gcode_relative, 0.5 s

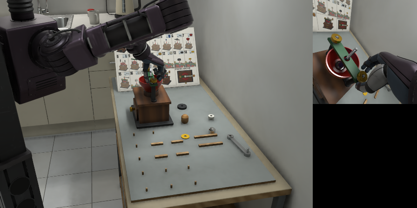R 438 -136 206, 0 0 -100, 96 -27 0, 34, tips 12 16 105, 20 63 105, 5 63 105, -8 34 56, -18 33 50. Base. Camera -318 -889 656, 63 62 -46, 70 -72 0

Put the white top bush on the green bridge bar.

G91 G1 X47.4 Y-37.5 Z19.8 A0.0 B-0.1 C0.3 S35.3
